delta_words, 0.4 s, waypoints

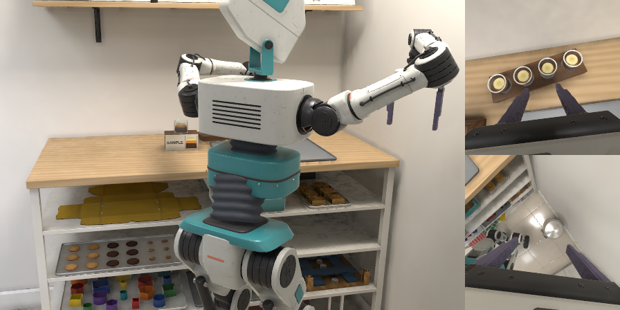R 570 326 1556, 0 100 0, 84 0 -55, 128. L 47 460 2259, -10 89 44, 98 -1 22, 71. Base. Camera 560, 0 27 96, 100 -1 0

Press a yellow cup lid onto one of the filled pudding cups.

R right 0 tipaway 0 L left 9 down 19 near 100 tipnear 5 tipright 1 B500500500
